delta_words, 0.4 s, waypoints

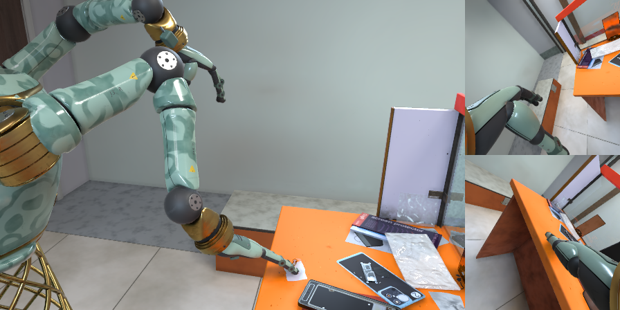R 20 419 523, 2 100 0, 96 -2 28, 25, tips 47 87 63, 22 121 81, 4 129 86. L -65 143 750, 0 100 0, -81 0 -59, 81, tips 13 10 103, 18 -89 104, 3 -89 105. Camera 1070, 0 33 94, 100 1 0

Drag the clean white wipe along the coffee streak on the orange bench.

R left 10 down 2 near 21 cw 1 tipleft 1 close 4t500500500i500501500m496493507 L right 0 tipaway 0
